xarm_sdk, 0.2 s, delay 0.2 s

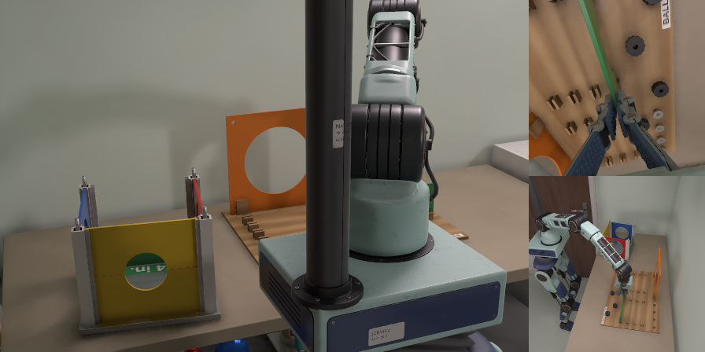R 588 -284 97, 1 22 -98, -100 3 0, 4. Base. Camera -786 460 696, 89 -31 -33, -34 -94 -2
arm.set_servo_cartesian([587.8, -284.3, 97.1, -180.0, 12.7, -91.5])
arm.set_gripper_position(25)
base.move(0.0, 0.0, 0.0)

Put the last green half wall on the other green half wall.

arm.set_servo_cartesian([587.7, -283.3, 123.1, -180.0, 12.7, -91.0])
arm.set_gripper_position(0)
base.move(0.0, -0.1, 0.0)
